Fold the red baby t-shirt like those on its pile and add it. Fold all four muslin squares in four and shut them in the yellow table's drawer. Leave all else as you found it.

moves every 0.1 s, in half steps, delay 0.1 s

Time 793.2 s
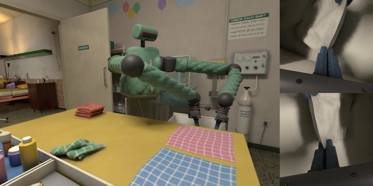C509 R592599465503594466447473420003e489493431 L613599453468594487544527586001e699502556

R508524520514496492500 L508522520514504492500
R506516516510498494500 L506516514510502494500
R504512512508498496500 L504512512508500494500
R502506506 L502506508
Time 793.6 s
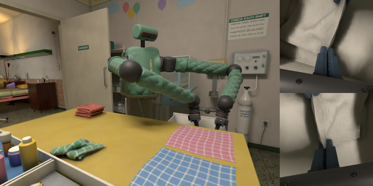C509 R594605469509597475448484416003e487499431 L615605457473596496547517587001e698503554

R498500502502500498500 L500500504502502498500
R498498502
L498496500500500500500
hold
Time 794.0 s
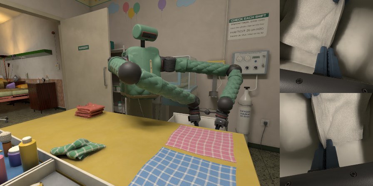C509 R595606470510597477448486416003e486501431 L616606457475597498548514587001e698503553

hold
R500498504500500498510 L500498506502500500510
R502498510502500498517 L502498510502500498518
R504498512504500498500 L504500512502500498500
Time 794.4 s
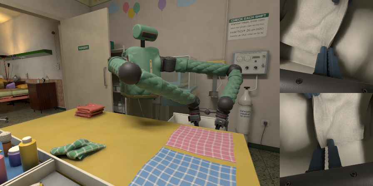C509 R595606470511597478448486416018e486501431 L616606458475597499547513587003e698503553

R506498512504498498510 L504498512502500498516
R506500510 L504498512504500498500
R506500512502500498500 L504498512504502498500
R506496516502500496500 L506498516504502498500
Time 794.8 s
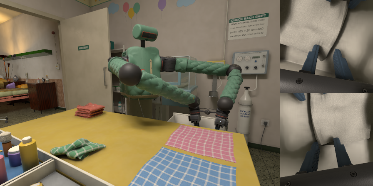C509 R596606472512597480448489415030e486502431 L617606460476597501548511587029e698503554

R508494520504500496500 L510494520504500498500
R510492524504498498500 L510492524504500496500
R512488524504498498500e512504504 L510488522504502496500
R510468520506498496500e506492500 L508468520506502496500e502482502
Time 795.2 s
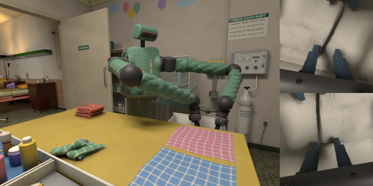C509 R599606476514598483449492415030e487504432 L619606464478598504548508587029e699502556

R506442514508498496500e492476494 L504440514508502496500
R496418502508498496500 L498418500508502496500
R488406490508498496506 L490408488508502496506
R472402478e450450483 L490402470
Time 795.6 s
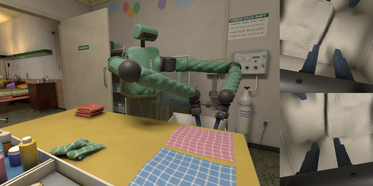C509 R599593478517598488449498414030e485499431 L620593465481598509550502587029e699497558

R460404474502500498510e448442485 L493402454502500498507
R450408471 L497408442
R442414469 L497414436
R440430473 L501428436
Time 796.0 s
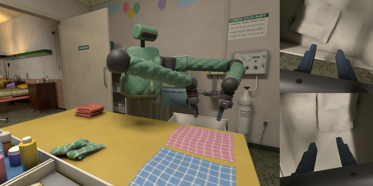C509 R591574472518598489450500414040e473486427 L619574455482598510550500587039e699492552

R444444477 L503442442
R456464483e456478497 L501462456e488490458
R472480486 L500480472e490490466
R486490494 L498490486e492500476
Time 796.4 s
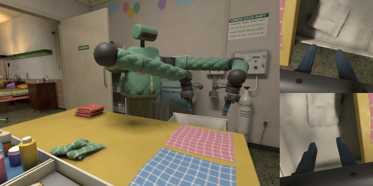C509 R581564467518598489450500414040e459478426 L620564444482598511550500587039e696489545

Le496508488
hold
hold
hold
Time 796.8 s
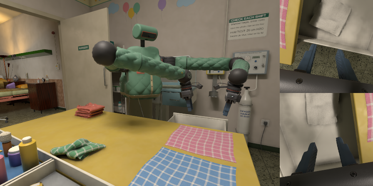C509 R580563466518598490450500414040e458477426 L620563443482598510550500587039e696489543

hold
R488496486500494500500 L496494498500494500500
R480494470500486502500 L494492494500486498500
R469492450500476502500 L490492490498476498500
R465490438502468502500 L486490488498470496500
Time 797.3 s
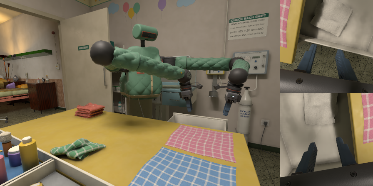C509 R578563463518598490454500411040e454477425 L620563442482598510546500589039e696489542

R461490430502466502500 L486490486498466496500
R463490432500466504500 L484490486498466496500e494494480
R465492432500466504500e462498502 L484492486498466496500
R467492432500466504500 L482492486500466496500
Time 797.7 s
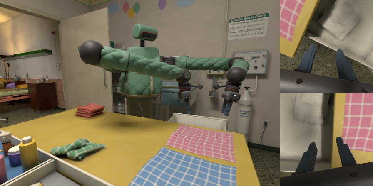C509 R571562449518598496476500403040e442476425 L617562439483598504524500597039e695488541

R467492430500466504500 L480492486500466496500
R467498436500466504500 L480496486500468496500
R469496434498466504500 L480494486500468496500
R471496434498466504500 L478496486500466496500
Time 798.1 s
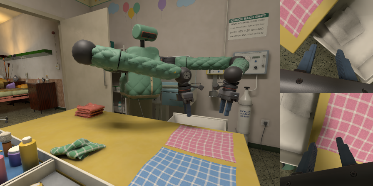C509 R564561435515599500501500400040e434475426 L614561436485599500500500600039e694487538

R473498432498466504500e496508500 L476498488500466494500
R475498432498466506500e502504500 L474498488500466494500
R479498432498466506500e510510498 L470498488502466496500
R483500432498466504500e510516498 L466500490502466496500
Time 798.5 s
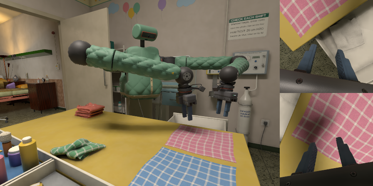C509 R559561420511599503525500403040e430475427 L609561433489599497475500597039e692487533

R485500430498466504500e514510498 L464498490502466494500
R485504432496466506500 L462504492502468494500
R489500434496468504500 L462500490502468496500
R491502434496468504500 L460502492502466496500
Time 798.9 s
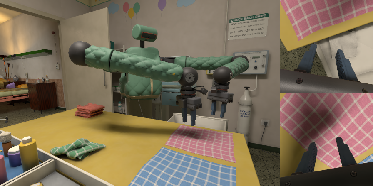C509 R556562405507600504548500412040e431477426 L602562430493600496452500588039e689487525

R491504434496466504500 L458504492504466496500e473502450
R493504438496466504500 L458506490504466496500e469502446
R495512440494466504500 L460512488502466496500
R497522446494468502500 L458520490502468496500
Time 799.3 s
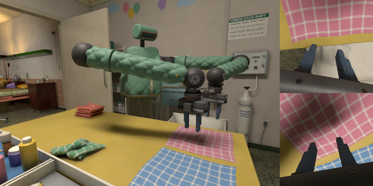C509 R555563391503600503568500427040e435478426 L594563428497600498432500573039e684487517

R499524452496470502500e540526496 L460522490504470498500
R500526460496474502500e540524496 L464526492504474498500
R502520472496482502500 L474522494502482498500
R502512482498488500500 L482514498500488498500
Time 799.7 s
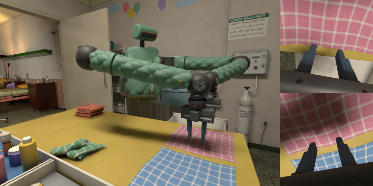C509 R555569381500600501583500444040e440482425 L586569426499600500418500557039e679489508

R500506494 L488506500
hold
R498496500498500500500
hold
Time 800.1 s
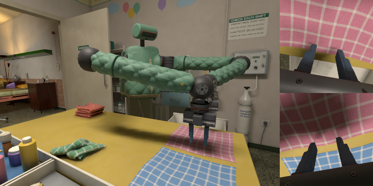C509 R555571378500600500585500448040e441483425 L584571425500600500415500552039e677490506

R498500502 L498500502
R498510502 L500512502
R498526502 L500526504
R500534502 L500532504
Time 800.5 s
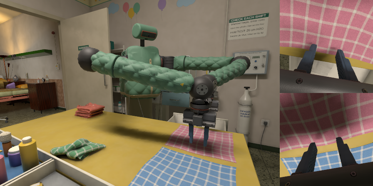C509 R555572378500600500586500448040e441484425 L584572425500600500415500552039e677490506

R500532502 L500532504500500502500
R500518504 L500520504
R498504504
hold
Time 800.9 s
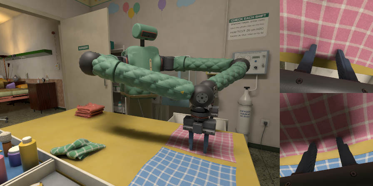C509 R556579378500600500585500448040e442488425 L584579425499600500415499552039e677494507

L496496502
hold
R500500500 L498500502
R500502502 L498502502
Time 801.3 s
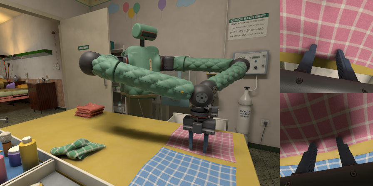C509 R555578378500600500586500448040e442488425 L584578426499600500415499552039e677494507

R498504502 L498502502
R496502502498500500493 L498502502500500498494
R496502502
R498502502500500500492 L498502502500500500497
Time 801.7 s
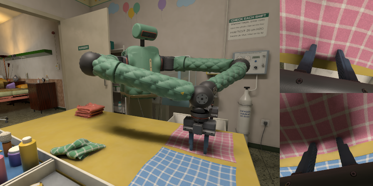C509 R556579378500600499586500448040e442488425 L584579426500600500415500552034e677494506

L498502500500500500490
R498504500
L498502502500500500509
hold
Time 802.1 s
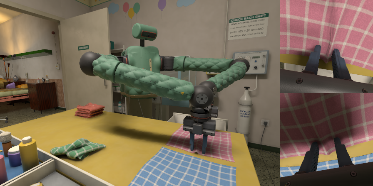C509 R556579378500600499585500448032e443489425 L584579425500600500415500552023e677494506

hold
hold
R498502502
R498502502500500500493 L498502500500500500492
hold
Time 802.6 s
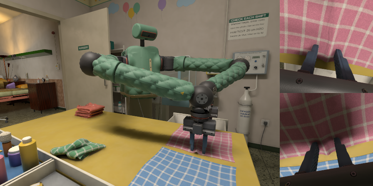C509 R556579378500600500585500448032e443489425 L584579426500600500415500552032e677494506

R498504502
hold
R498502502500500498494 L498502504500500500494
hold
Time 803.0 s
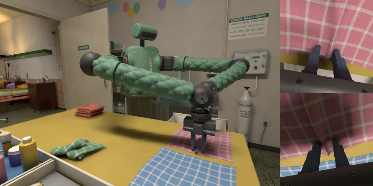C509 R556579378500600499585500448025e443489425 L584579425500600500415500552024e677494506

R496504502500500500492 L498502502500500500492
hold
R498502502500500500494 L498502502500500500494
R498502502500500500494 L498502502500500500494
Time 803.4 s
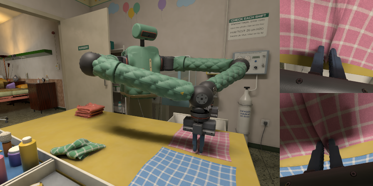C509 R556579378500600499585500448012e443489425 L584579425500600500415500552011e677494506

R498504502
L500504502
hold
L500502502
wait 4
R498502502 L498504502
hold
R498504502 L498502502
hold
hold
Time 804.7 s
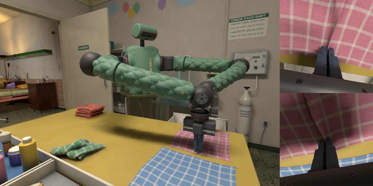C509 R556579378500600499585500448003e443489425 L584579425500600500415500552002e677494506

hold
hold
hold
hold
hold
hold
L500504502
hold
R498502502 L498502502
hold
R498504502
hold
hold
hold
hold
L498504502
hold
hold
L498502502
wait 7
L500504502
hold
L498502502
hold
hold
hold
hold
hold
L498504502
hold
L498502502
hold
hold
R498492502 L500492502
R496480502 L500480502
R496464502 L500464502
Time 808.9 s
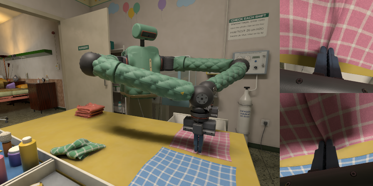C509 R556579378500600499585500448002e443489425 L584579425500600500415500552002e677494506

R496450504 L498450502
R496444504 L496444502500498500500
R496444502e510484498 L496444502
R498448500502500500500e510484500 L498448504e496494494
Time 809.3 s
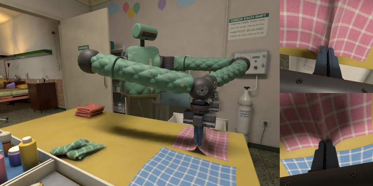C509 R556571378500600499586500448002e441485425 L584570425500600500414500552002e678491507

R498448500e510484500 L498448502e498476494
R498448502e508486500 L496446502e498474492
R496444502e510482500 L496444502
R494448502500498500500 L494448506500498500500
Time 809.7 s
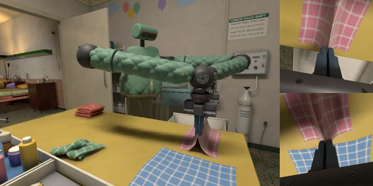C509 R556560378500600500586500448002e440479425 L584560425499600500414500552002e679485508

R492450504 L490448506
R490458506 L486458508
R486462508 L484464510
R486474508500498500500 L486474508500498498500
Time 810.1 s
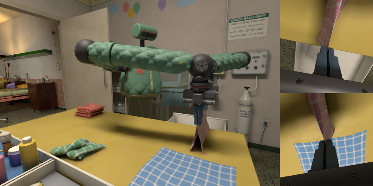C509 R554550379500600500586500449002e438474426 L583550427499600500414500551002e679482508

R490482506 L490482506
L494490504
hold
R498498502
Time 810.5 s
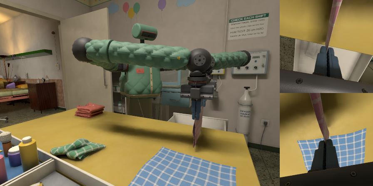C509 R553547380500600500586500450002e436472426 L581546428500600500413500550002e678480508

hold
hold
hold
hold
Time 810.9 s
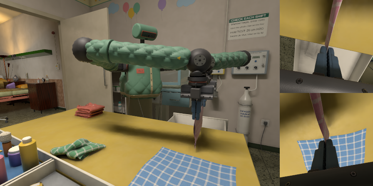C509 R553547380500600500586500450002e436472426 L581547428500600500413500550002e678480507

hold
hold
hold
hold
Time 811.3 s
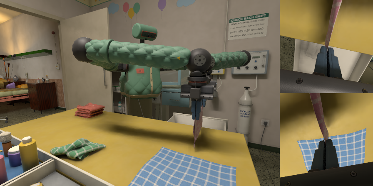C509 R553547380500600500586500450002e436472426 L581547428500600500413500550002e678480507

hold
hold
hold
hold
R492500504496500494500 L492500504498500496500
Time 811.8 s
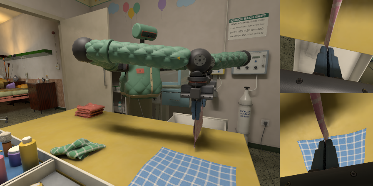C509 R553547380500600500586500450002e436472426 L581547428500600500413500550002e678480507

R486502506494500490500 L486502508494500490500
R478506510490500484500e458514504 L478506512490502484500
R476508514488500478500 L474506514488502480500
R474510516486500476500 L472508516488500478500
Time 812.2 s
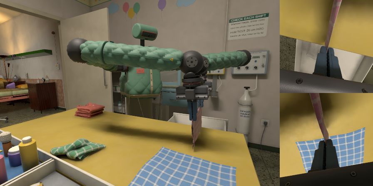C509 R550548381508600495586490450002e429473427 L578548429508600495414510551002e676479505

R472512516486500478500 L472510516488500476500
R472510516488500478500 L472512516488500476500e465492456
R472508518488500478500 L472512518488500478500e459492454
R472508518490500478500 L472510518488500480500
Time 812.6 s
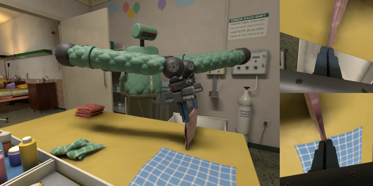C509 R545551384524596485583472452002e414477430 L573551432524596486417528549002e671477498

R470510518490500480500 L470508518490500482500
R470510516490500482500 L470508518490500482500
R470510518490500486500 L470510518492500484500
R470512518492500486500 L470512518492500486500
